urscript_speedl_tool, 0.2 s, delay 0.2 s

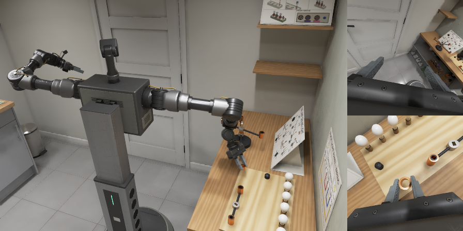R 352 1088 1249, 39 79 -47, -77 0 -64, 29. L -711 667 1874, 76 56 34, 49 -13 -86, 110. Base. Camera 1186, -3 50 87, 100 5 0

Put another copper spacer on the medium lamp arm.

speedl(in_tool([-0.036, -0.217, -0.151, 0.58, -0.02, -0.80]), a=5) # right
rq_move(206) # right
speedl(in_tool([0.000, 0.000, 0.000, 0.00, 0.00, 0.00]), a=5) # left
rq_move(0) # left
set_base([0.000, 0.000, 0.00])
